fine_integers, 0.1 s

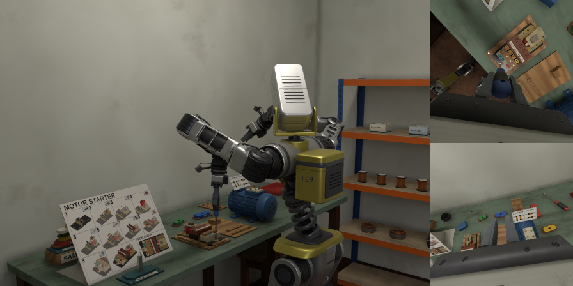R 484 -291 420, 79 0 -62, 0 -100 0, 17. L 408 17 195, 8 7 -99, 62 -79 0, 32. Base. Camera -831 1449 717, 65 -75 -14, -76 -65 0
48373,-29088,42033,-28259,73,-13711,1698,40834,1660,19548,-29292,-10157,-1563,3164,0,0,0

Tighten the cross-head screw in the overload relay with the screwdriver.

48381,-29067,42006,-28258,70,-13710,1698,40842,1652,18948,-28782,-11409,-1534,2271,-6,0,0
